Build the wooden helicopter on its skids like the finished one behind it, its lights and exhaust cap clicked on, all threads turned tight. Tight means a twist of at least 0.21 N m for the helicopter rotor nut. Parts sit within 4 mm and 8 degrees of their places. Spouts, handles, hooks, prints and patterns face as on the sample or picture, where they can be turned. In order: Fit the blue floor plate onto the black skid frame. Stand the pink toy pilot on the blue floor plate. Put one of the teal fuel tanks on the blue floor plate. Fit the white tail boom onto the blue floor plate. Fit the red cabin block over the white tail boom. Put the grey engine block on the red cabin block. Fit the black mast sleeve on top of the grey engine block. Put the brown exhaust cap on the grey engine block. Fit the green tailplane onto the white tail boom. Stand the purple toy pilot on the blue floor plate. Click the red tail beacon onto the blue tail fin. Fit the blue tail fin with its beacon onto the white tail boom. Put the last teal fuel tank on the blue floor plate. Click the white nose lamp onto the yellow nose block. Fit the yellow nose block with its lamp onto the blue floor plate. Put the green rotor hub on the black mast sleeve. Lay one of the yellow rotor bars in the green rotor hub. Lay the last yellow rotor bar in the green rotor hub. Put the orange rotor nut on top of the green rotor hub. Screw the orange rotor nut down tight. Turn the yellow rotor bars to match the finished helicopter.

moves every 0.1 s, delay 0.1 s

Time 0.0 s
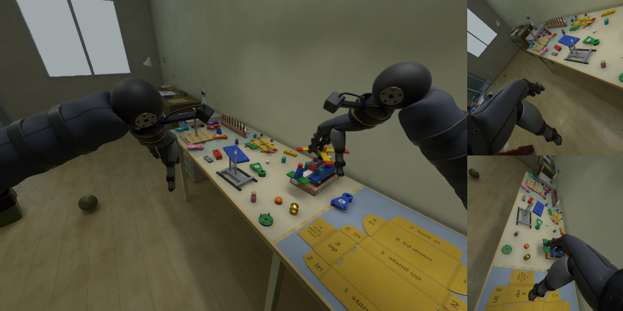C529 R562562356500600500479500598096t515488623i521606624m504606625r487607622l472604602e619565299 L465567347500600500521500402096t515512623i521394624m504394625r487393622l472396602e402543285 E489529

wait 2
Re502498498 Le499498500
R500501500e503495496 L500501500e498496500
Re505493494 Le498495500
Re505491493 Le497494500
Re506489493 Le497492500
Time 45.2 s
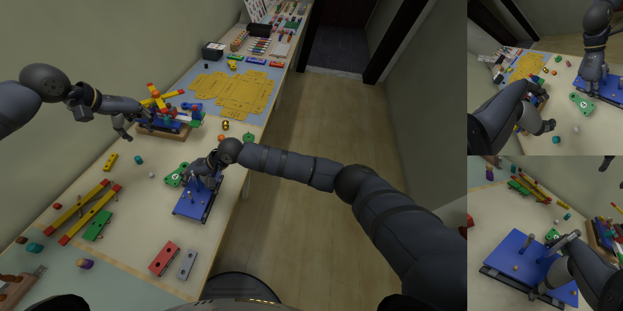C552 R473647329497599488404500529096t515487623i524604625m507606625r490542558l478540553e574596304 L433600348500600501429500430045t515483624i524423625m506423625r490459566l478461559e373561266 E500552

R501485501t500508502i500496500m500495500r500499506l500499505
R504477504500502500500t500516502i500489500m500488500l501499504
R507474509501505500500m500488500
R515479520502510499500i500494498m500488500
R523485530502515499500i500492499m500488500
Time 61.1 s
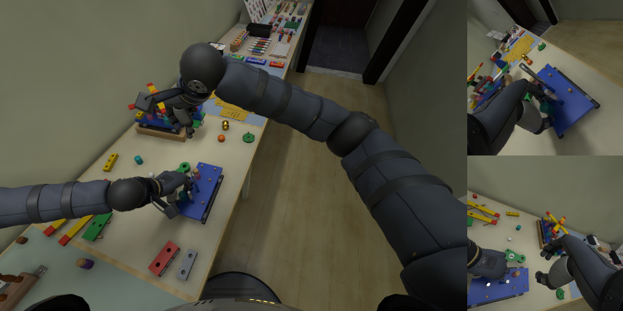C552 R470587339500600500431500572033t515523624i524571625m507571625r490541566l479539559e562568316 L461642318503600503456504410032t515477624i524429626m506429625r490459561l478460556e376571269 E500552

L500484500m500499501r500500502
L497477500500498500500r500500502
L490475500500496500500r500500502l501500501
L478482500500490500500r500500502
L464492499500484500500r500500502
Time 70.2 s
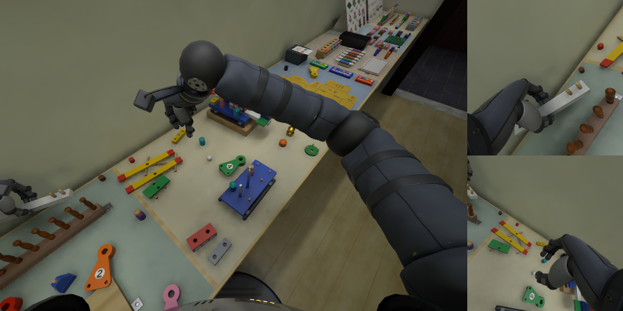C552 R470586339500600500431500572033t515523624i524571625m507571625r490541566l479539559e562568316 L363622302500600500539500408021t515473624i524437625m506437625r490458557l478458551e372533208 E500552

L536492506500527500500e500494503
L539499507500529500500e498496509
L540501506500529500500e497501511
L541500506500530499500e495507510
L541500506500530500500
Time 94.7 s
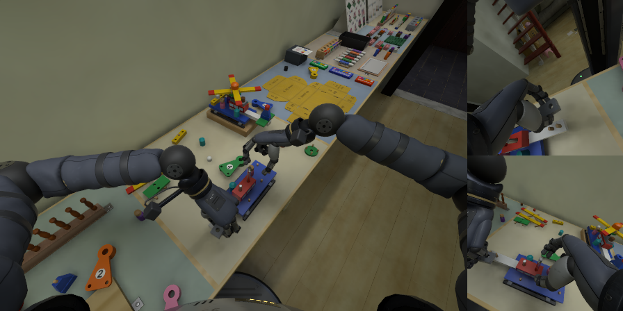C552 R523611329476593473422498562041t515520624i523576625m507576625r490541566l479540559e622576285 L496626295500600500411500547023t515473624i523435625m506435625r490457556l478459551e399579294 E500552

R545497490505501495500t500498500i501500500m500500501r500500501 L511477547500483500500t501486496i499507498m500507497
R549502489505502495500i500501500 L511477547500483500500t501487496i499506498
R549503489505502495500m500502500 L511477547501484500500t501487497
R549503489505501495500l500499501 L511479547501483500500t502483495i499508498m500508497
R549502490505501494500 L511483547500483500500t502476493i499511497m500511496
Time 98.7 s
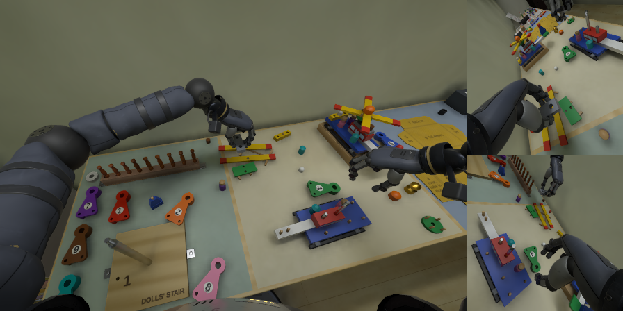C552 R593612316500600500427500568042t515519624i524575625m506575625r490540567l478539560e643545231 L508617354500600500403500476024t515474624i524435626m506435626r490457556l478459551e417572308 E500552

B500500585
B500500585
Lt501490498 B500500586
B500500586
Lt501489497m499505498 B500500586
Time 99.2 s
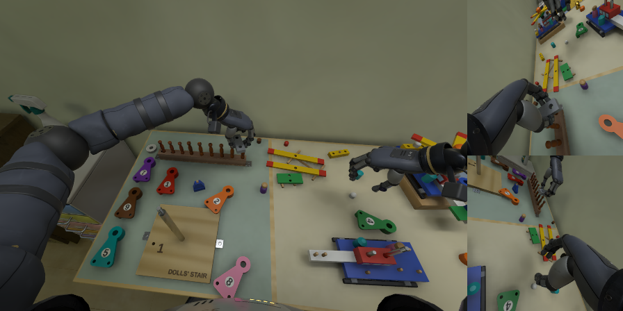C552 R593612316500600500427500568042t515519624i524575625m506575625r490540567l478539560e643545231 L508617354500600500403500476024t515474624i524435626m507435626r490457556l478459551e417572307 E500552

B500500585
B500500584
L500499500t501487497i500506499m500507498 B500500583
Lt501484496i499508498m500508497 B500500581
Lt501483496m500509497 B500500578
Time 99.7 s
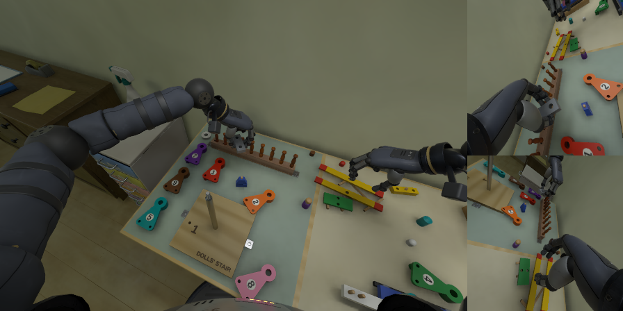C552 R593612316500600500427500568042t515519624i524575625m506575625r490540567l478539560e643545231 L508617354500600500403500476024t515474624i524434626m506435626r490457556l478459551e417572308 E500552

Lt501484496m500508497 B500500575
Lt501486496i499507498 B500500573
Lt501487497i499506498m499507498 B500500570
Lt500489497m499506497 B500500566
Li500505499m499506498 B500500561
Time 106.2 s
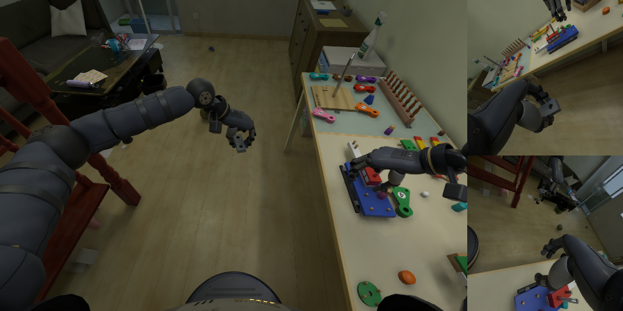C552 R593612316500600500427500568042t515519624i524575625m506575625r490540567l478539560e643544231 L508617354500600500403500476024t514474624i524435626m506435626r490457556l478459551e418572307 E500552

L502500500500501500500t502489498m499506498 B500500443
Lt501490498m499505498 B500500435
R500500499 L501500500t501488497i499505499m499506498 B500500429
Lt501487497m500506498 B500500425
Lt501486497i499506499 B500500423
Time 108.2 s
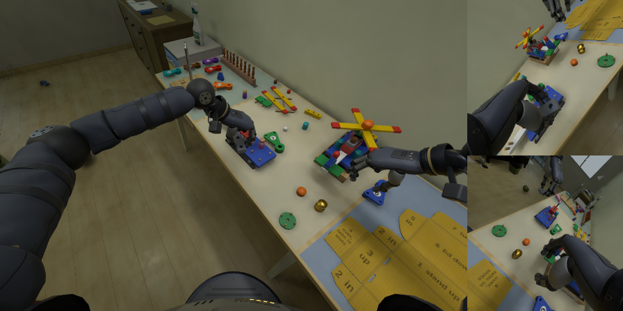C552 R593612316500600500427500569042t515519624i524575625m506575625r490540567l478539560e643544231 L508617354500600500403500477023t515473624i524435625m506435626r490457556l478459551e418572308 E500552

hold
R507501496500503500500 L501496507500498500500t502484496i498508498m500508497l500499499 B500500500
R515503492500507500500 L504492515500495500500t501485496i498507498
R526505487500511500500 L507487525500491500500t501487497m500507498
R535507483500514500500 L509484533501487500500i499506498
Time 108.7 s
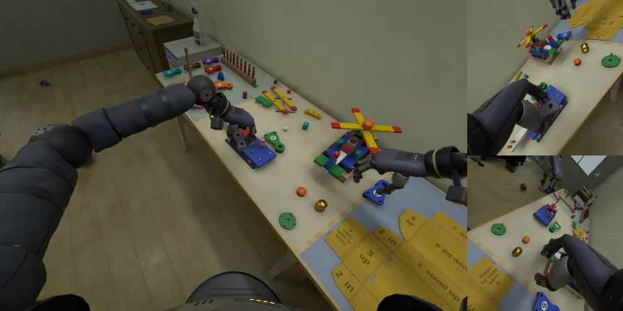C552 R598613313500600500432500574042t515519624i524575625m506576625r490540567l478539560e642540226 L510615358500600500404500472024t515473624i524435626m507435626r490457556l478458551e422570310 E500552

R542508480500517500500 L511481540501485499500t501488497
R544509478500519500500 L511483543501485499500m499506498
R545509477500520500500 L510490541501485500500
R546509477500520499500 L509499536501487500500e529491506
R546509477500519499500 L506506525501491500500t501486497
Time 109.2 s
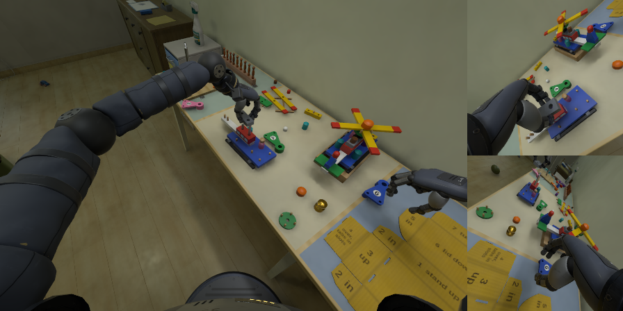C552 R618617304500600500458500591042t515519624i524575625m506576625r490540567l478539560e638531214 L514608378501600500414501449024t515474624i524435625m506435626r490457556l478458551e434565314 E500552

R546508477500519500500 L503509513501495500500
R545508477500519500500 L501507505m500507497
R545509477500519499500 L500502502t501487497
R545509477500520499500 Lt501488497m500506498
R546509478500520500500 Lt501489497i500505499
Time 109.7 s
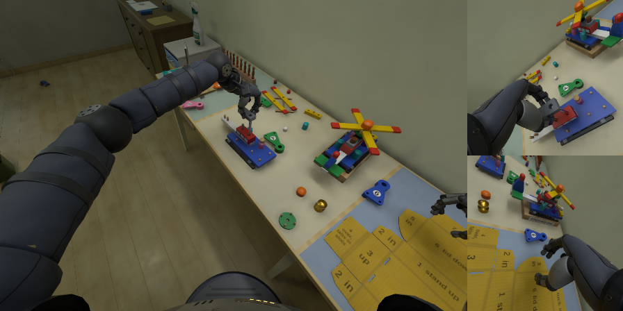C552 R644623292500600500493500600042t515519624i524575625m506576625r490540567l478539560e634528205 L516611386501600501419501442024t515474624i524434625m506435626r490457556l478458551e441565315 E500552

R546509478500519500500
R546509477500519499500
R545509477500520499500
R545509477500519500500 Lt501487497i499506499
R545509477499519500500
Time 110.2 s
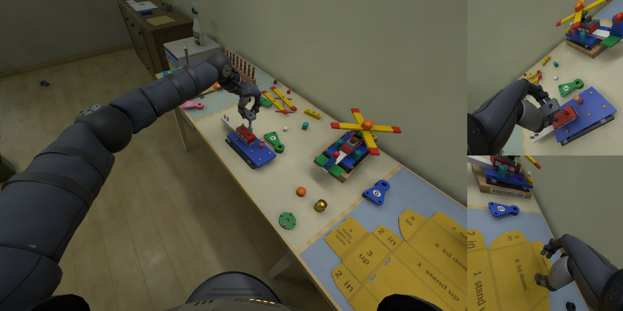C552 R671628278500600500533500594042t515519624i524575625m506576625r490540567l478539560e633531202 L516611386501600501419501442024t515474624i524434626m506435626r490457556l478458551e440565315 E500552

R545509477499520499500 L500500500m500507498
R546509478500520499500 Lt501488497i499506498
R546509478500519499500 Lt501489498m500506498
R545510477500519500500 Lt501491498i499505499
R544511478500519500500 Li499504499m499505498
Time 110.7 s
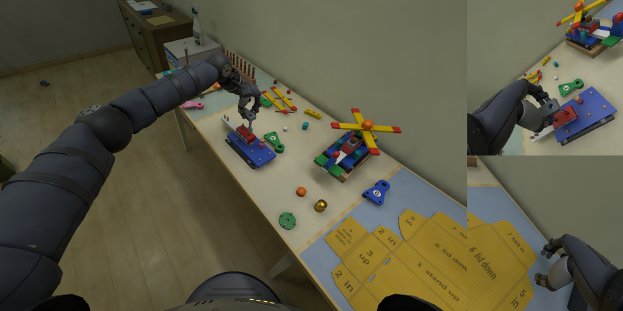C552 R697633266500600500565500576042t515519624i524575625m506576625r490540567l478539560e637536206 L516611386501600501419501442024t515474624i524435625m506435626r490457556l478458551e440565315 E500552

R540513480500517499500 Lt501491498
R534516483499514499500 Lm500504498l501501501
R522516489499509499500
R510515496500505499500 Lt500490498m500505498
R503509499 Lt501488497i500505499
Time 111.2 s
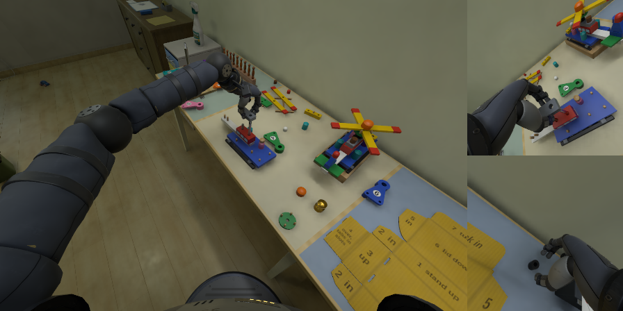C552 R714641258500600500582500557042t515519624i524575625m506576625r490540567l478539560e640545213 L516611386501600501419501442024t515474624i524434626m506435626r490457556l478459551e440565315 E500552

R500504499 Lt501487497i500506499m500506498
Lm500506498
Lt501488497
Lt501489497i499505498l500499500
Lt500491498m499505499
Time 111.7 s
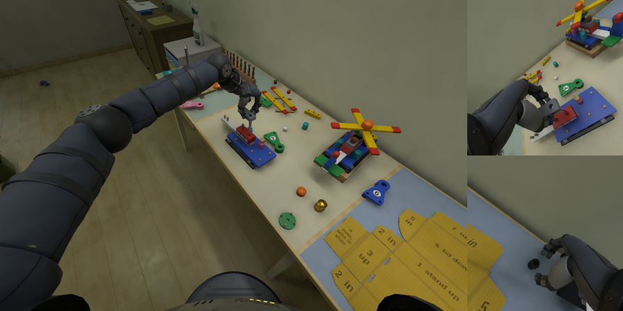C552 R714643258500600500583500557042t515519624i524575625m506576625r490540567l478539560e640546213 L516611386501600501419501442024t515474624i525435626m506435626r490457556l478459551e440565315 E500552

Li499504498
Lt501489497i499505499m500506498
Lt501486497i499506499m500507497
Lt501484496i499507499m500508497
L500500500
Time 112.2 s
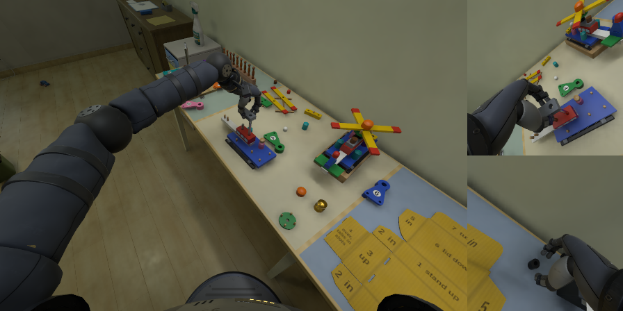C552 R714643258500600500582500557042t515519624i524575625m506576625r490540567l478539560e640546213 L516611386501600501419501442024t515474624i524434626m506435626r490457556l478458551e440565315 E500552

L500503500500499500500t501486496m500507497
L501505499501499500500t501488497i499506498
L501507499t501490498i499505499m500505498
L500507500t501491498i499504499
L500506500t501490498
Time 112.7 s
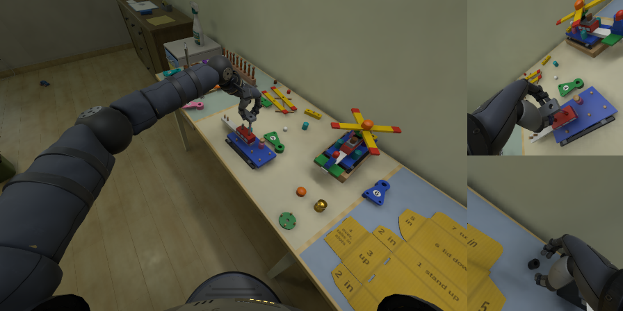C552 R714643258500600500582500557042t515519624i524575625m506576625r490540567l478539560e640546213 L516613386501600502419502441024t515474624i524435626m507435626r490457556l478458551e440567315 E500552

L500505500
hold
hold
hold
R499504502 L500508500
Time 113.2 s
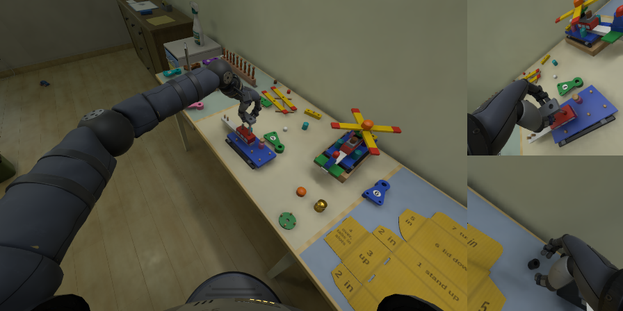C552 R714643258500600500582500557042t515519624i524575625m506576625r490540567l478539560e640546213 L516615386501600502419502441024t515474624i524434626m507435626r490457556l478458551e441567314 E500552

R498509505 L500517500499501500500
R498513505499500501500 L499523499
R498515503 L500523500499501499500
R498513502500500500500 L499522500
R500509500t500504500i500496500m500496500 L500518499
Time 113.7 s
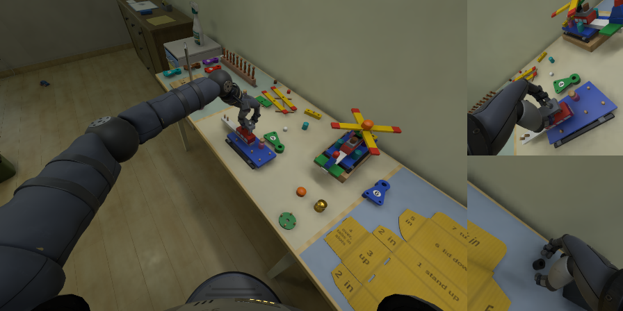C552 R713648260499600499582501557042t515519624i524575625m506576625r490540567l478539560e641549216 L516624385501600501419501442024t515474624i524434626m507435626r490457556l478458551e442572313 E500552

R500504499t500511500i500488500m500489500 L499516499
Rm500489500 L500515500
Rt500510498i499496499m500496499r500500499l501501499 L500510500
R500500500t499500500i500498500m500498500l501500500
Rt500505499i500495499m500497499 Lt500491498
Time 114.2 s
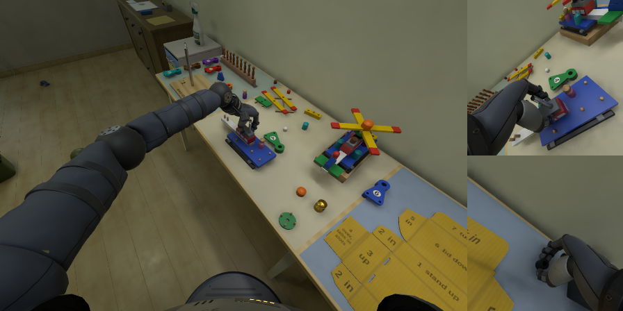C552 R713651260500600500583500556020t515530623i523565625m506566625r490540566l479539559e641551216 L516632385501600501419502442024t515474624i524434626m507435626r490457556l478458551e444576312 E500552

Rt502520493i499486496m500488496r500500497l500500498
Rt505536483i497480492m499482491
Rt505536483m499483492r500500497l501500497
R499499500t504531486i497483493m499484493r500500497l501501497 Lt500493499i500504499m499504499
R499492500t503527488i497484494m500486494 Lt500498500i500501500m500501500
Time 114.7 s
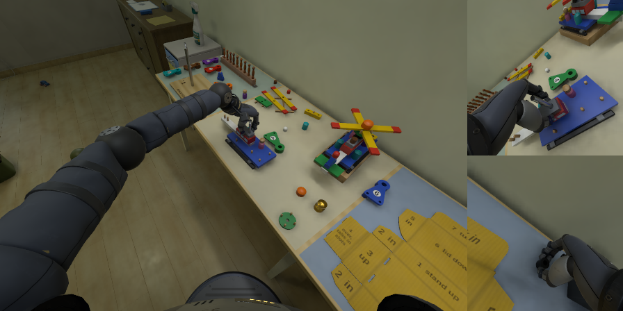C552 R714651260500600500583500556015t515533623i524562625m506563624r490540563l479539557e641551216 L516632385501600501418502442024t515474624i524434626m507435626r490457556l478458551e444576312 E500552

R497483501t502523492i498487496m500488496r500500497l500500498 Lt500501500i500499500m500499500
R489474506500498500500t502518494i498489497m500491497r500500497l500500498 Lt500502500i500497500m500498500
R480468512500495500500t501513496i499492498m500493498l500500498 Lt500503500i500496500m500497500
R472467518500493500500t501509497i499494498m500495498r500501497l500501498 Lt500504500i500495500m500496500
R466469522500492500500t500506499i499496499m500497499l500501498 Li500494500m500494500r500502503l501502502
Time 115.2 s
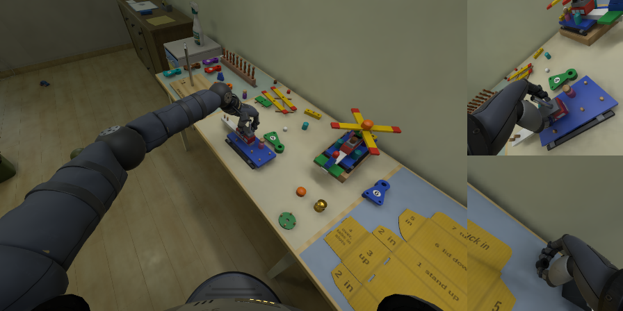C552 R709641262500600499581500559016t515532623i524562625m506563625r490540559l479540553e640540215 L516632385501600501418501442029t515477625i524432626m506433626r490457556l478458551e444576312 E500552

R460477526500490500500t500503499i499497499m500498499 Li500496500r500501503l500501503
R457484528500489501500r500501499l500501499 L500499500m500497499r500502506l500501504
R456488528500490501500t501505499r500502500 L500492500i500500499r500501503l500501503
R457489528500490500500t501507498 L500483500l501503504e495489503
R457489528500489500500t501512496i499494498m500495498 L499471500r500500502l501502503e492483504
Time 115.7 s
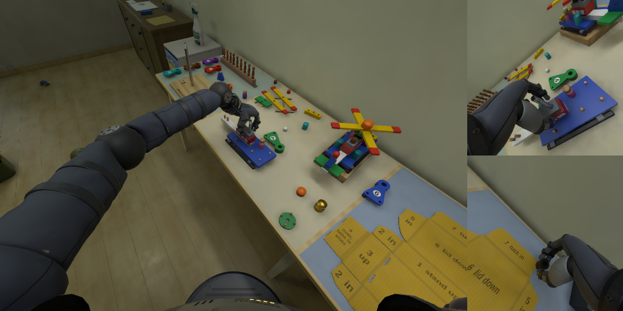C552 R685628277500600499567500574018t515530624i524562625m506563625r490542557l478541551e634516226 L516630385501600501418502442038t515480625i524427625m506427625r490459562l478460556e443574313 E500552

R456489528500489501500t501514496r499501499 L497461498t500504499i500496500m500496500r500500503e489480504
R456489527501490501500i499493498m500494498 L491457492500499500500t500512499i500488500m500488500r500500502l500500502e479481502
R457489527501490500500t502515495i498492497m500493497 L484460484500498500500t500520500i500480500m500480500r500500502e468480500
R457489528500490500500 L475472476500496500500t500525500i500476500m500476500l500499501e457486495
R456488528500489500500t502514496i499492498 L469487470499495500500t500522499i500480499m500479500r500500502
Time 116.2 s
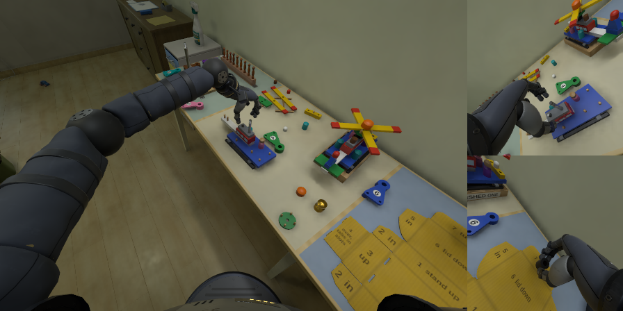C552 R661622293501600500552500586016t515531623i524562625m506563625r490543556l478542551e627504241 L511609381501600502420502440069t515495625i524411625m506411625r490459565l479462559e429564313 E500552

R456488528500489501500i499492498 L466504467499495501500m500487500r500501501
R457489528500490501500t502515495 L466515467499496501500i500495499
R457489528500490500500t501514496 L467523468499496500500
R457489528500490500500t501512497i499493498m500494498 L468527469499496500500
R456489528501489501500t501511497i499494498m500495498 L470526471499496500500
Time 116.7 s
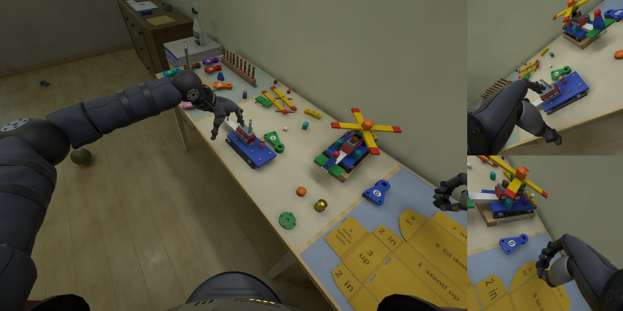C552 R640617306501600499535501593016t515531623i524562625m506563624r490543556l478542551e619496253 L495613365501600501425501434096t515512623i524394624m506394626r490460566l479461559e409567305 E500552

R456489528501489501500t501510497 L474522474499496500500
R458489528500490500500t501509498i499495499m500496499 L481516480
R458489528500490500500t501508498e482492517 L487511487499499501500
R457489528500490501500i499496499e492496506 L493506494499499501500
R458490527501489501500t501507498m500497498e498500502 L498502498
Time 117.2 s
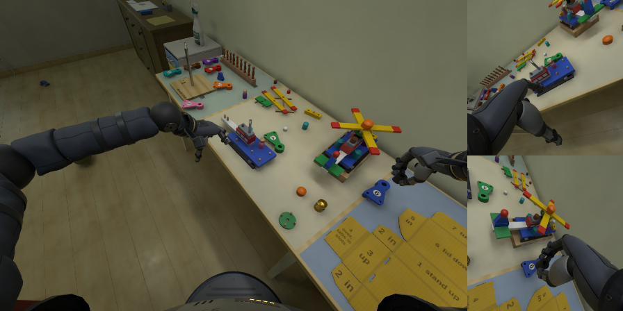C552 R613610322501600499515501599017t515531624i524562626m506563625r490543556l478542551e607490265 L483625352500600500429500429096t515512623i524394624m506394626r490460566l479461559e396572294 E500552

R469492521501491501500t501505499i499497499m500498499e500502502
R486496510t500504499e502501501
Rt500505499e503501499 L500500500
Rt501507498i499496499m500497499
Rt501508498i499495499m500496499
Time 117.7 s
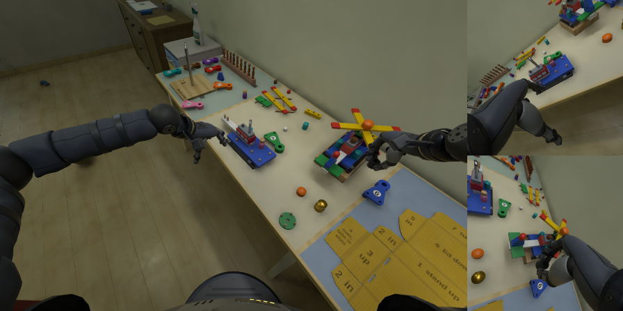C552 R602608329500600500505500600018t515530624i524562625m506563625r490543556l478542551e607490266 L483625352500600500429500429096t515512623i524394624m506394626r490460566l479461559e396572294 E500551

hold
Rt501509498i499494498m500495499
Rt501508499m500496499
Rt501506499i499496499m500497499
Rt501505499i500497499m500498499
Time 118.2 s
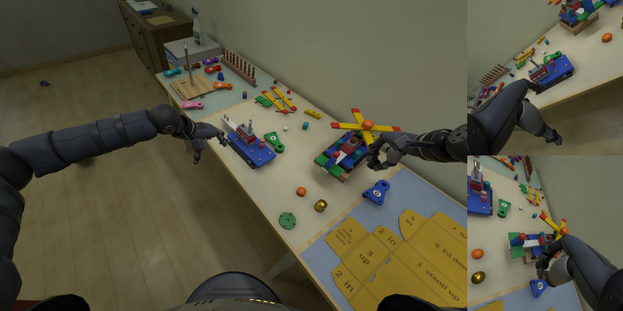C552 R603608329500600500505500600017t515530624i524562625m506563625r490543556l478542551e607491266 L483625352500600500429500429096t515512623i524394624m506394626r490460566l479461559e396572294 E500552

Rt500504499i500498500m500499500r500499501l501500501
Rt500503499r500499502l501499502
Rt500502500i499499500r500499503l501499503
Rr500499503l500499503
Rt500501499m500499499r500499503l500499503
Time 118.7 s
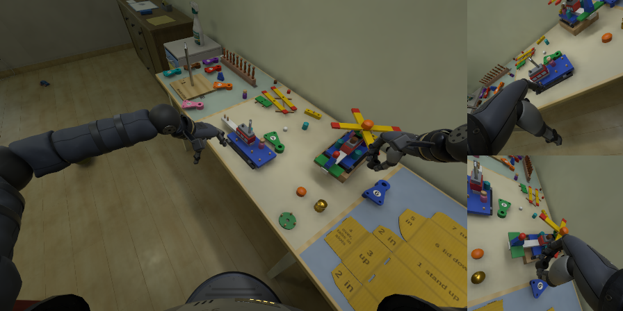C552 R603608329500600500505500600019t515529625i524562626m506563625r490542559l479541553e607491266 L483625352500600500429500429096t515512623i524394624m506394626r490460566l479461559e396572294 E500552

Rr500499503
Rt500501499l501499502
Rt500502500r500499502l501500502
Rt501507499i500497499m500498500r500500501l501500501
Rt501512497i500495498m500496499r500501498l500501498
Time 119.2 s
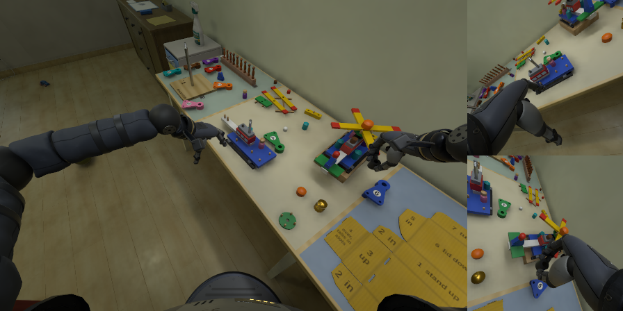C552 R603608329500600500505500600020t515528624i523562626m506563625r490541563l479539557e607491266 L483625352500600500429500429096t515512623i524394624m506394626r490460566l479461559e396572294 E500552

Rt501511498i500496499r500500497
Rt501506499i499497499m500497499r500500497
Rt501504499i499498499m500498499r500501497l501501498
Rt500503499r500501498
Rt500502499m500499499r500501500
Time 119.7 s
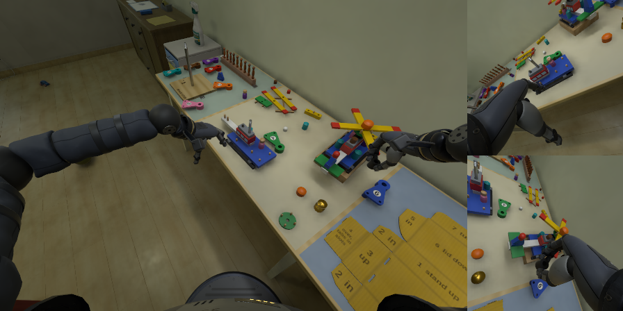C552 R603608329500600500505500600018t515530624i524562625m507563625r490541560l478540554e607491266 L483625352500600500429500429096t515512623i524394624m506394626r490460566l479461559e396572294 E500552

Rt500503499i500498500r500500502l500499501
Rt500505499
Rt501508498i500497499m500498499
Rm500497499r500500498l500501499
hold
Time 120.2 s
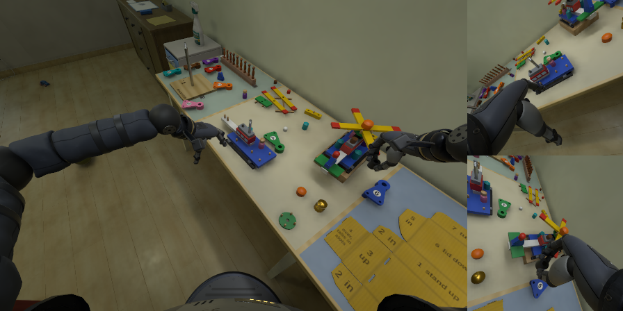C552 R603608329500600500505500600018t515530624i524562625m507563625r490542561l478540555e607491266 L483625352500600500429500429096t515512623i524394624m506394626r490460566l479461559e396572294 E500552

Ri499496499l500501498
Rt501508498m499496499r500501498
hold
Rr500501498l500500499
R499500499500499501500t500507498
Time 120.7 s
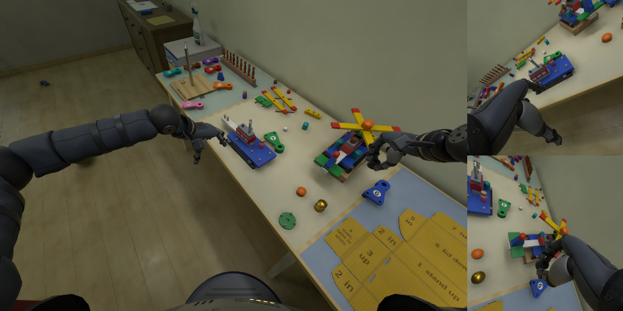C552 R603608329500600500505500600017t515530624i524562625m506563625r490543557l478541552e607491266 L483625352500600500429500429096t515512623i524394624m506394626r490460566l479461559e396572294 E500552

R497503496497499502500m500497499
R496505491494498503500t500506499l501500500
R493508485490497505500r500500501
R491509480488497506500
R492510477486497505500t501505499i499497500l500500501
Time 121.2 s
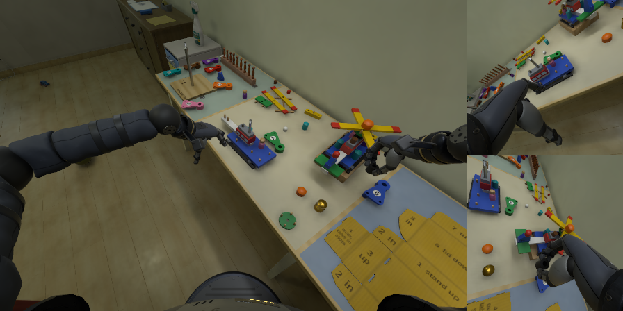C552 R600610324494599489501511599018t515530624i524562625m506563625r490543557l478541552e609492265 L483625352500600500429500429096t515512623i524394624m506394626r490460566l479461559e396572294 E500552

R494509475485496505500i500498500m500498500r500499501e506504497
R495508474484497505500t500504499l500499502e511507493
R497506473484498503500r500499502e512507493
R499505474485498502500t500503499
R500503477487498502500t500502499m500499499r500500502l501500502
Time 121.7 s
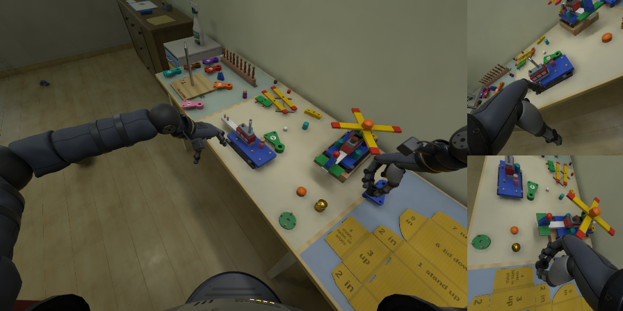C552 R597614309488591461494539592018t515530624i524562626m506563626r490542559l478540554e614495263 L483625352500600500429500429096t515512623i524394624m506394626r490460566l479461559e396572294 E500552

R500502483490498501500i499498499r500500502e508506495
R501501489493499500500t500502500r500499502l501500502
Rt500503500r500499502
Rt501506499m500498499r499500500
Rt501508498i500497499r499501498l500500499
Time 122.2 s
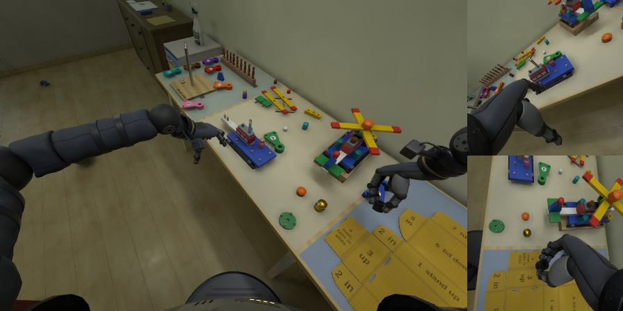C552 R598615302488585449492551586019t515529624i524562625m506563625r490541562l479540556e616496262 L483625352500600500429500429096t515512623i524394624m506394626r490460566l479461559e396572294 E500552

Rt501506498l500500498
Rt500505499i500497500
hold
R500499499t500506499i499497499m500497499
R501498498501500500500t500504499r500500499
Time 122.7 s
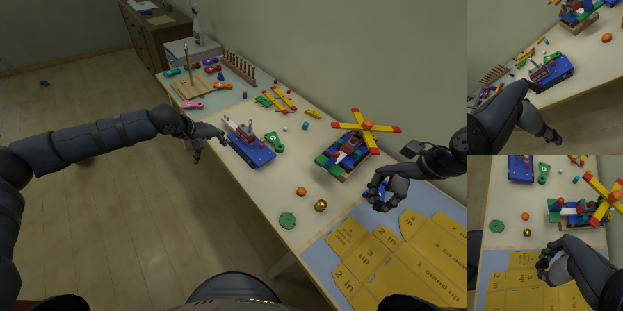C552 R598615302488585449492550586018t515530624i524562626m506563625r490541560l479540554e616496262 L483625352500600500429500429096t515512623i524394624m506394626r490460566l479461559e396572294 E500552

R502497498502500500500m500498500e505501489
R502497497503501500500r500500501e508502486
R502497496503501499500t501504499i500498500r500500501e508502484
R502497496503500499500l500500501e508503483
R500498496504500499500t501503499r500500501e510505482
